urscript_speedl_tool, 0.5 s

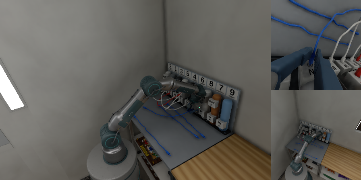R 334 799 1025, -13 91 39, -39 -41 82, 12. Base. Camera 867, -6 48 88, 99 13 0

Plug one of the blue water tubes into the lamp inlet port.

speedl(in_tool([0.002, -0.001, 0.000, 0.00, 0.00, 0.00]), a=5)
rq_move(179)
set_base([0.000, 0.000, 0.000])
